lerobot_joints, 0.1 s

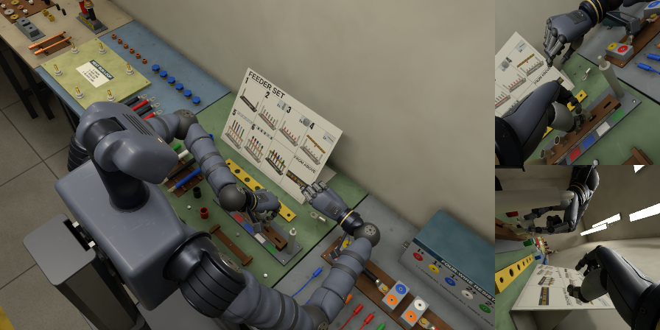R joints 28 30 -23 74 130 -79 -127, 536 -116 950, 37 83 -43, -49 56 67, 21, tips 15 22 124, 15 72 126, 6 44 74, -10 40 66, -21 39 60. L joints 64 10 -96 117 23 -94 92, 396 -77 898, 4 -2 -100, -98 22 -4, 3, tips 15 -34 124, 16 -61 125, 7 -45 63, -10 -42 56, -22 -42 51. Torso joints 729. Base. Camera -94 -491 2027, 42 43 -80, 72 -70 0
{"right_j1.pos": 27.5, "right_j2.pos": 30.2, "right_j3.pos": -23.4, "right_j4.pos": 74.0, "right_j5.pos": 129.6, "right_j6.pos": -78.9, "right_j7.pos": -126.8, "right_grip.pos": 21, "right_thumb_x.pos": 14.9, "right_thumb_y.pos": 22.1, "right_thumb_z.pos": 124.4, "right_index_x.pos": 14.8, "right_index_y.pos": 71.6, "right_index_z.pos": 125.7, "right_middle_x.pos": 6.1, "right_middle_y.pos": 43.6, "right_middle_z.pos": 74.1, "right_ring_x.pos": -9.8, "right_ring_y.pos": 40.1, "right_ring_z.pos": 65.9, "right_little_x.pos": -21.4, "right_little_y.pos": 38.6, "right_little_z.pos": 59.7, "left_j1.pos": 64.1, "left_j2.pos": 10.5, "left_j3.pos": -95.7, "left_j4.pos": 116.8, "left_j5.pos": 23.3, "left_j6.pos": -94.4, "left_j7.pos": 92.2, "left_grip.pos": 4, "left_thumb_x.pos": 15.1, "left_thumb_y.pos": -34.4, "left_thumb_z.pos": 124.3, "left_index_x.pos": 16.2, "left_index_y.pos": -60.6, "left_index_z.pos": 125.3, "left_middle_x.pos": 6.9, "left_middle_y.pos": -45.0, "left_middle_z.pos": 62.6, "left_ring_x.pos": -10.3, "left_ring_y.pos": -42.0, "left_ring_z.pos": 56.1, "left_little_x.pos": -21.9, "left_little_y.pos": -42.0, "left_little_z.pos": 50.5, "t1.pos": 729.1, "forward.pos": 0.0, "left.pos": 0.0, "turn_left.pos": 0.0}

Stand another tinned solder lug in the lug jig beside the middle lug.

{"right_j1.pos": 27.5, "right_j2.pos": 30.2, "right_j3.pos": -23.4, "right_j4.pos": 74.1, "right_j5.pos": 129.6, "right_j6.pos": -78.8, "right_j7.pos": -126.8, "right_grip.pos": 21, "right_thumb_x.pos": 15.0, "right_thumb_y.pos": 22.1, "right_thumb_z.pos": 124.4, "right_index_x.pos": 14.6, "right_index_y.pos": 71.6, "right_index_z.pos": 125.6, "right_middle_x.pos": 6.1, "right_middle_y.pos": 43.1, "right_middle_z.pos": 73.9, "right_ring_x.pos": -9.8, "right_ring_y.pos": 40.1, "right_ring_z.pos": 65.6, "right_little_x.pos": -21.2, "right_little_y.pos": 38.6, "right_little_z.pos": 59.8, "left_j1.pos": 63.9, "left_j2.pos": 10.6, "left_j3.pos": -96.3, "left_j4.pos": 116.5, "left_j5.pos": 22.9, "left_j6.pos": -93.9, "left_j7.pos": 92.5, "left_grip.pos": 0, "left_thumb_x.pos": 16.1, "left_thumb_y.pos": -44.2, "left_thumb_z.pos": 121.2, "left_index_x.pos": 17.4, "left_index_y.pos": -51.2, "left_index_z.pos": 121.9, "left_middle_x.pos": 6.8, "left_middle_y.pos": -45.1, "left_middle_z.pos": 63.2, "left_ring_x.pos": -10.5, "left_ring_y.pos": -42.2, "left_ring_z.pos": 56.0, "left_little_x.pos": -21.5, "left_little_y.pos": -42.0, "left_little_z.pos": 50.3, "t1.pos": 729.0, "forward.pos": 0.0, "left.pos": 0.0, "turn_left.pos": 0.0}
